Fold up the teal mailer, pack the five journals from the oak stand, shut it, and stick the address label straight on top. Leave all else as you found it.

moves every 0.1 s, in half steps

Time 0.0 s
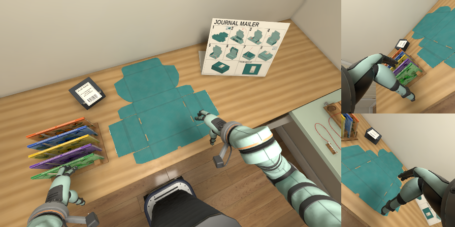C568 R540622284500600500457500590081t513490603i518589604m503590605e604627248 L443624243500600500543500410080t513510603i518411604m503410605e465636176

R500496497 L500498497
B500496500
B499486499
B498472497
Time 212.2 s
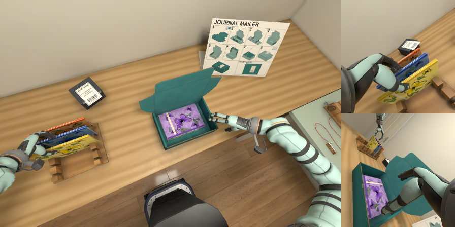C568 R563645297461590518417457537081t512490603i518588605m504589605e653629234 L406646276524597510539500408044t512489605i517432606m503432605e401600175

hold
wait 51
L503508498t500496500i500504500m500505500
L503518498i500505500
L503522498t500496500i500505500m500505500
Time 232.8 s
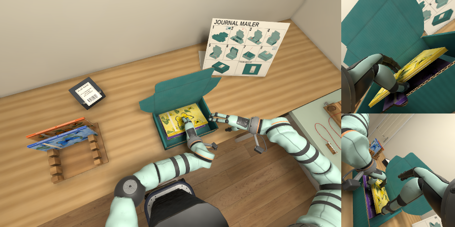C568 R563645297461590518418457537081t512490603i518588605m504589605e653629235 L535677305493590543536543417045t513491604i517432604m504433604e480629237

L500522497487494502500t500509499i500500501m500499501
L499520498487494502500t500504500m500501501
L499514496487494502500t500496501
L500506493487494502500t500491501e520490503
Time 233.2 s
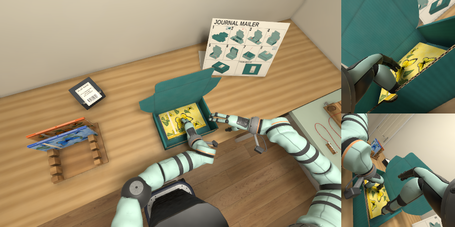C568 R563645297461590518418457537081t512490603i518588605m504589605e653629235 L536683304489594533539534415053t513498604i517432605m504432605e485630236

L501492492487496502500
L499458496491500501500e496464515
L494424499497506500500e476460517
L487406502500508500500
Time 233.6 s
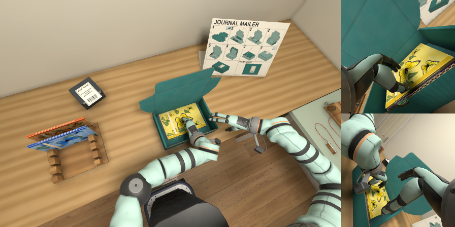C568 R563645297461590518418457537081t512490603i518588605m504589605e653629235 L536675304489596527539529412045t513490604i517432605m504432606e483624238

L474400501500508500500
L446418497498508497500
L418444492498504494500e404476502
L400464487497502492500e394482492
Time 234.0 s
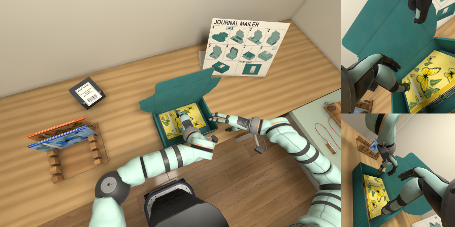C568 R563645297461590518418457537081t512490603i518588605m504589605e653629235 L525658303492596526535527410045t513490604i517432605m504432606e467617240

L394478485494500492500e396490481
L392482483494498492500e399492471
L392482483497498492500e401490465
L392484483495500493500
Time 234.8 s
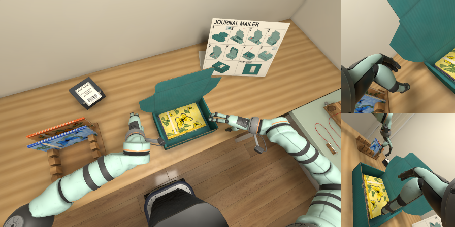C568 R563645297461590518418457537081t512490603i518588605m504589605e653629234 L478651296505598520537517409045t513490604i517432605m504432606e424612221

L395482484497498492500e436476435
L395482484497500492500
L392484483494500492500
L392484483494500492500
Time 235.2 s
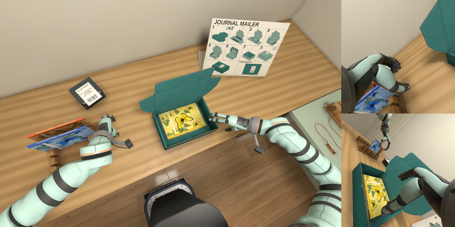C568 R563645297461590518418457537081t512490603i518588605m504589605e653629234 L455647293511598517538512408045t513490604i517432605m504432606e411607205

L395484484495500493500
L395482484497500492500
L394482485497498492500
L394482485495498493500
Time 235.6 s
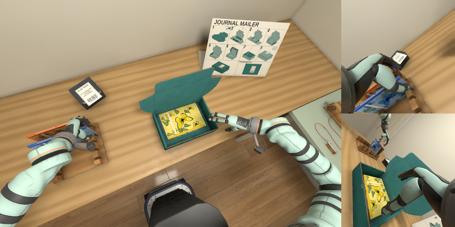C568 R563645297461590518418457537081t512490603i518588605m504589605e653629234 L431644289517598514539507408045t513490604i517432605m504432606e405603192

L395484484494500492500
L395484484496500491500
L401488485497500492500
L426508489
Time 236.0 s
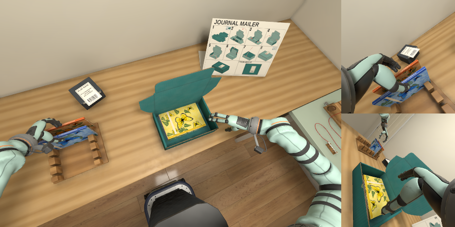C568 R563645297461590518418457537081t512490603i518588605m504589605e653629234 L409641286523597511539501408045t513490604i517432605m504432606e403600185

L454528491499500498500
L479522495
hold
hold
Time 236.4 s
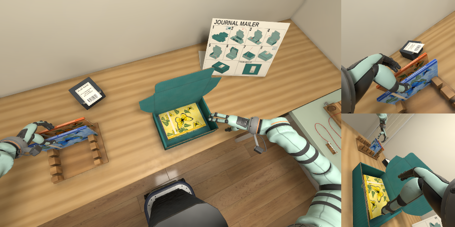C568 R563645297461590518417457537081t512490603i518588605m504589605e653629234 L402646285524596510539500408045t513490604i517432605m504432606e402603184

hold
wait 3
L502496499
hold
L502498499
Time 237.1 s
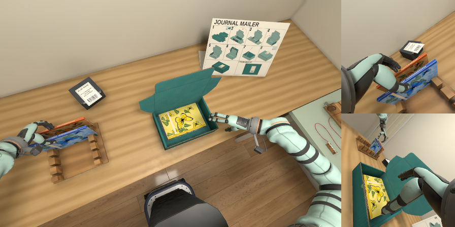C568 R563645297461590518417457537081t512490603i518588605m504589605e653629234 L402646285524597510539500408045t513490604i517432605m504432606e402602184

hold
hold
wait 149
L500508497t500495500i500505500m500505500
L500518497
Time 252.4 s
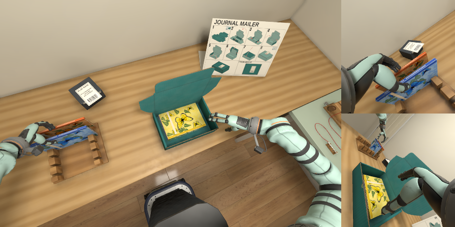C568 R563645297461590518417457537081t512490603i518588605m504589605e653629234 L402647285524597510539500408041t513488604i517435605m504434606e403603185

L500522497i500505500m500505500
L500522497t499496500i500505500m500506500
L502522499t499496500i500505500m500506500
L502522499i500506500m500506500
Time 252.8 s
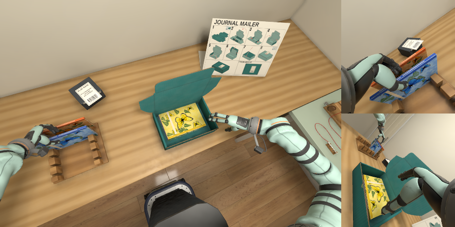C568 R563645297461590518417457537081t512490603i518588605m504589605e653629234 L402653285524597510539500408029t513483604i517441605m504441606e403606185

L500522497t500496500i500506500m500506500
L500520497t500496500i500506500m500506500
L500518497t500496500i500506500m500506500
L502514499t500496500i500506500m500506500
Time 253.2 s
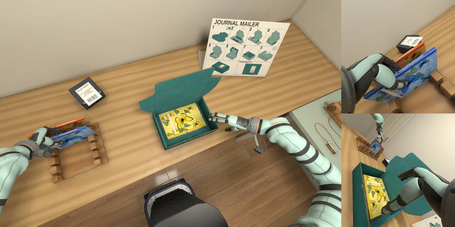C568 R563645297461590518417457537081t512490603i518588605m504589605e653629234 L402658285524597510539500408018t513479604i517448606m504448606e403608185

Lt500496500i500506500m500506500
Lt500496500i500506499m500506499
Lt500496500i500506499m500506499
Lt500495500i500506500m500501500
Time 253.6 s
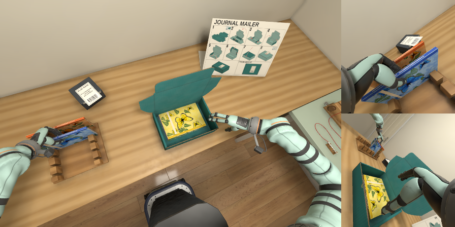C568 R563645297461590518417457537081t512490603i518588605m504589605e653629234 L402659285524597510539500408007t513475604i517455605m504455605e403609185

Lt500495500
Lt500495500i500499500
L500498497t501490497i500508496m500505498
Lt502480492i499515493m500509496
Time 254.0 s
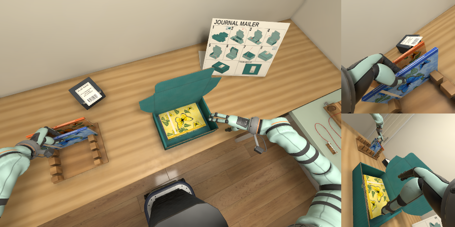C568 R563645297461590518417457537081t512490603i518588605m504589605e653629234 L402659285524597510539500408004t513472605i518456606m504455605e403609185

Lt503472486i498520488m500511494
Li498519489
Lm501508495
Lm502508496
hold
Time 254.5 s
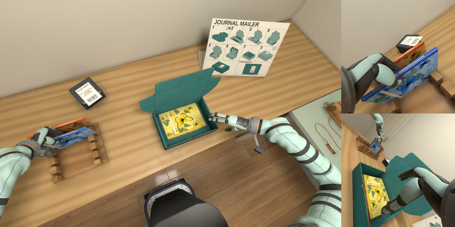C568 R563645297461590518417457537081t512490603i518588605m504589605e653629234 L402659285524597510539500408002t513471604i518457605m503456605e403609185

hold
hold
hold
hold
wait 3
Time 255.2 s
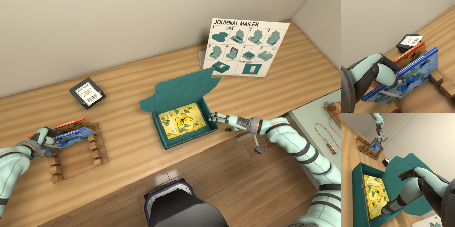C568 R563645297461590518417457537081t512490603i518588605m504589605e653629234 L402659285524597510539500408002t513471604i518457605m503456605e403609185

hold
hold
L500492497
L500476497
L500452497
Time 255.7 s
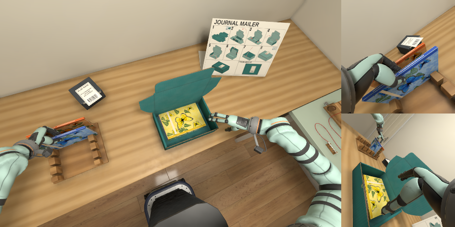C568 R563645297461590518417457537081t512490603i518588605m504589605e653629234 L402656285524597510539500408002t513471604i518457605m503456605e403608185

L503422498e497460500
L509402499
L534410500
L566432502
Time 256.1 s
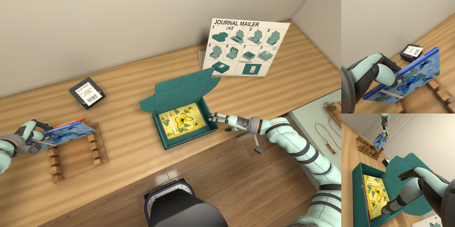C568 R563645297461590518417457537081t512490603i518588605m504589605e653629234 L408638285524597511539500408002t513471604i518457605m503455605e402599185

L587460505
L599484505503502500500
L607494505
L607494505
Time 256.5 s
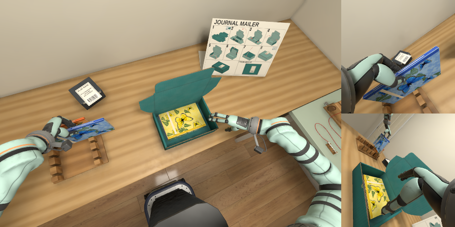C568 R563645297461590518417457537081t512490603i518588605m504589605e653629234 L430634287523597512539502408002t513471604i518457605m503455605e404597189

L607494505503500500500
L607494505
L606494503502502499500
L606494503
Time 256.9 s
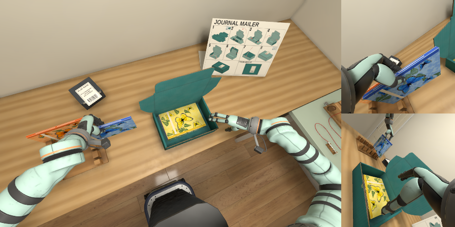C568 R563645297461590518417457537081t512490603i518588605m504589605e653629234 L453634289523596513538503408002t512471604i518457605m503455605e408597199

L605494506503502500500
L606494508
L604496512
L604496515503502500500
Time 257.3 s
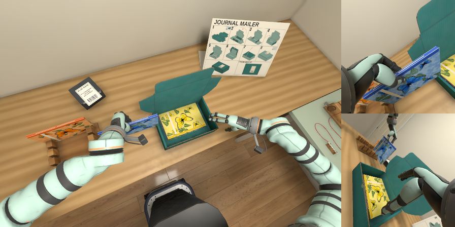C568 R563645297461590518417457537081t512490603i518588605m504589605e653629234 L477634292523596514537505407002t512471604i518457605m503455605e417597214

L602496519
L601496524503502500500
L600496527
L600496530504502499500
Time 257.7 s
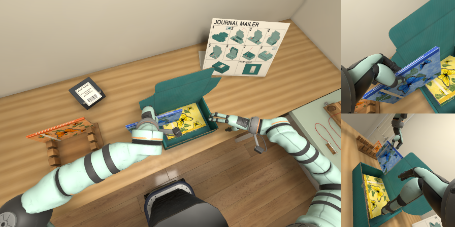C568 R563645297461590518417457537081t512490603i518588605m504589605e653629234 L500634299522596515536506407002t512471604i518457605m503455605e433597229

L598498531506502501500
L596498532
L598496531504500499500
L595496530504500499500
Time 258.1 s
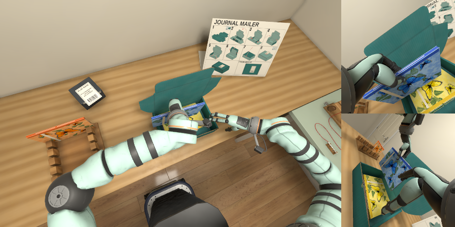C568 R563645297461590518417457537081t512490603i518588605m504589605e653629234 L522634307521596517536509407002t512471604i518457605m503455605e453597239

L580496526504502499500
L560496519e567496511
L529496509
L506496501i498520489m501510495
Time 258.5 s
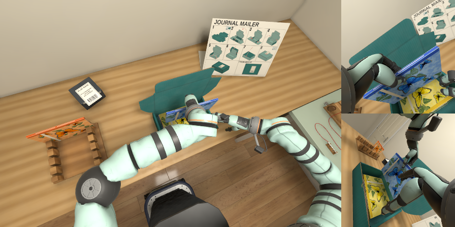C568 R563645297461590518418457537081t512490603i518588605m504589605e653629234 L533634311521596518535510407002t512471604i518457605m503455605e467597242

hold
hold
hold
L499496496501500502500
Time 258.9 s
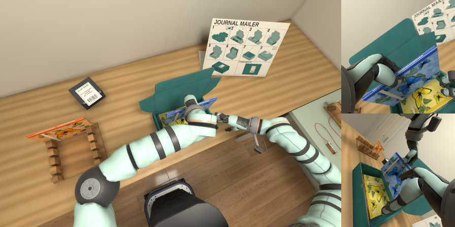C568 R563645297461590518418457537081t512490603i518588605m504589605e653629234 L533634311521596518535510407002t512471604i517457605m502456605e467597242

hold
L498494497
hold
hold
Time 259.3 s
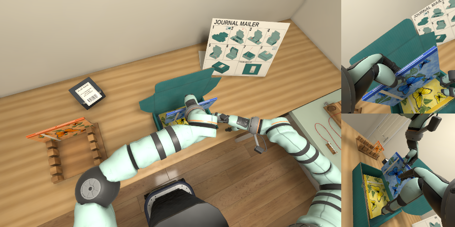C568 R563645297461590518418457537081t512490603i518588605m504589605e653629234 L533634311521596519535510407002t512471604i517457605m502456605e467597242

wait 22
Lm502510494
hold
hold
Lt503474487m499508495
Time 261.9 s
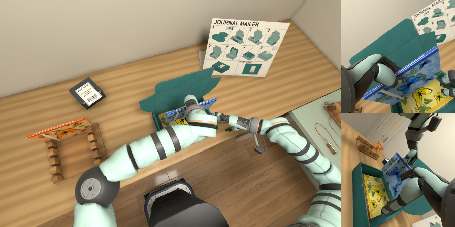C568 R563645297461590518418457537081t512490603i518588605m504589605e653629234 L533634311521596519535510407002t513471604i517457605m506456605e467597242

Lm499507496
hold
Lt503474488m500509495
hold
